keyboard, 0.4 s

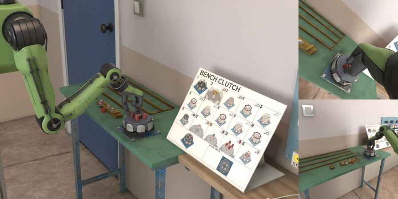R -66 753 1625, 2 100 -1, 81 -1 58, 11, tips 15 29 124, 15 66 126, 7 43 69, -10 40 64. Base. Camera 844, 0 40 92, 100 -1 0

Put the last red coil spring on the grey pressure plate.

> r3 thumb 0 -1 0 middle 0 0 3
